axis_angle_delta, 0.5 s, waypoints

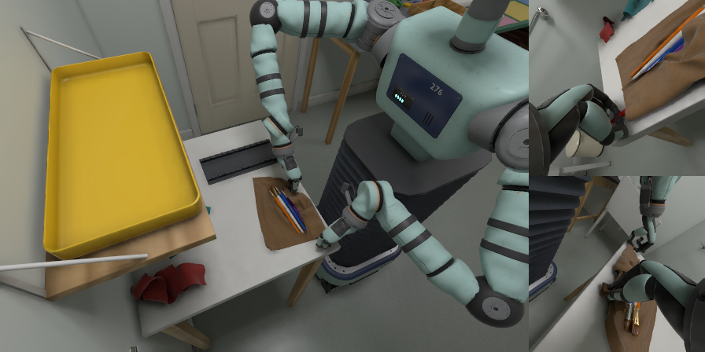R 385 -61 13, 0 1 -100, 0 100 1, 0, tips 13 37 105, 19 45 106, 4 47 105. L 379 147 -2, 0 0 -100, -98 -21 0, 0, tips 15 -31 90, 16 -44 91, 5 -38 53. Base. Camera 676 337 709, -26 -53 -80, -91 40 3

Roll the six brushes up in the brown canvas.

right position: 0.0 -0.9 -0.2; rotation: -0.86 0.50 -0.05 0.2; thumb: 0.5 3.5 -2.0; index: -0.5 -2.8 -1.5; middle: 0.0 -1.0 -0.5
left position: 0.0 0.1 0.0; rotation: 0.81 0.03 0.59 0.2; thumb: 0.3 -1.2 -0.5; index: 0.4 1.5 -1.4; middle: 0.0 0.0 0.0
base: 0.0 0.0 0.0
